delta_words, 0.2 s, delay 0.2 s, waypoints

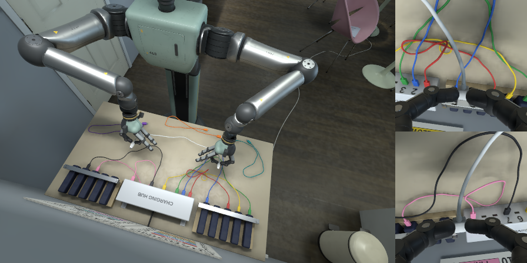R -275 823 359, -7 90 -42, 96 -5 -26, 10, tips 0 -16 130, 23 101 130, 0 12 131, -23 103 128. L 137 830 262, -16 90 -40, 97 7 -23, 7, tips 0 15 129, 23 -96 134, 0 -10 131, -23 -103 129. Base. Camera 966, 4 89 46, 100 -5 0

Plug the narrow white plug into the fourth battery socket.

R right 81 down 24 near 40 cw 4 tipright 1 close 10t500519486i500501499m500473480r500500500 L right 45 down 39 near 43 tipaway 0 close 7t500482487i500500500m500526479r500497497 B500500500
